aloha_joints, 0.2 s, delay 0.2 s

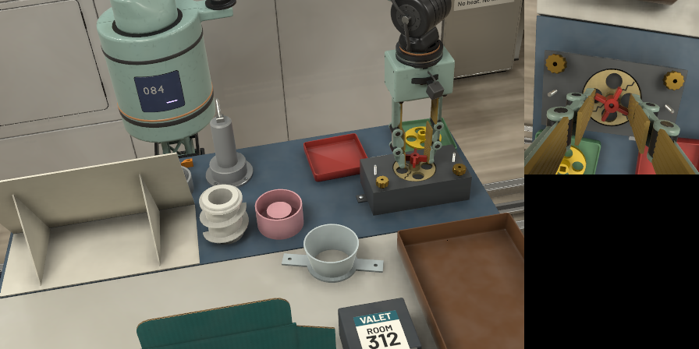R joints -41 49 91 0 40 41, 677 562 109, 0 0 -100, 0 -100 0, 49. Torso joints 156. Camera 1817 169 1037, -78 4 -63, 13 99 -10
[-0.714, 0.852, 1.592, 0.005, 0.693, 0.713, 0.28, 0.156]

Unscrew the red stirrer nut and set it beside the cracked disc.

[-0.714, 0.851, 1.594, 0.007, 0.693, 0.027, 0.22, 0.156]
